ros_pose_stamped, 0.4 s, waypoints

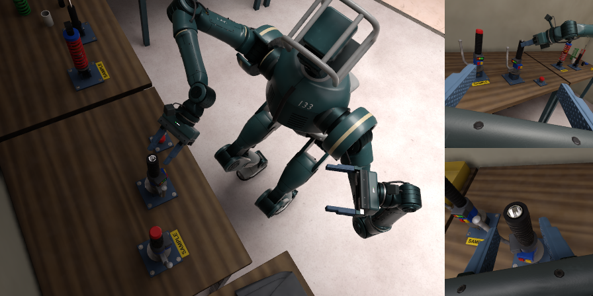R 575 -86 235, 81 12 -57, 14 -99 -1, 54. L 289 302 303, 67 -74 -7, -74 -67 0, 110. Base. Camera 830 344 1227, -37 -30 -88, -76 64 10
right_pose: {position: {x: 0.5745, y: -0.0859, z: 0.2354}, orientation: {x: -0.884, y: -0.062, z: -0.463, w: 0.035}}
right_gripper: {position: 0.0542}
left_pose: {position: {x: 0.2886, y: 0.3016, z: 0.3032}, orientation: {x: 0.669, y: -0.294, z: 0.623, w: 0.277}}
left_gripper: {position: 0.1100}
base: {forward: 0.0000, left: 0.0000, turn_left: 0.000}

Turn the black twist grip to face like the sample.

right_pose: {position: {x: 0.6044, y: -0.0820, z: 0.1989}, orientation: {x: -0.885, y: -0.063, z: -0.459, w: 0.034}}
right_gripper: {position: 0.0452}
left_pose: {position: {x: 0.2889, y: 0.3013, z: 0.3030}, orientation: {x: 0.669, y: -0.295, z: 0.623, w: 0.277}}
base: {forward: -0.0001, left: -0.0001, turn_left: 0.000}
